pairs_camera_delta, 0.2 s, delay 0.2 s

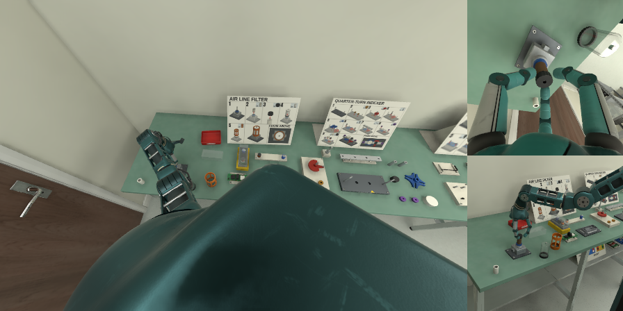R -342 36 847, -1 67 74, -5 74 -67, 34, tips 0 -26 153, 21 12 153, -22 12 153. Base. Camera 1718, 0 -50 -87

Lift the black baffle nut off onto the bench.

position x=-2 y=+0 z=-1 rotation rx=+8.0 ry=+24.2 rz=+34.9 grip=+5 thumb thumb_x=+0 thumb_y=-1 thumb_z=+0 index index_x=+3 index_y=+2 index_z=+0 middle middle_x=-3 middle_y=+1 middle_z=-1 | base forward=+0 left=+0 turn_left=+0.0
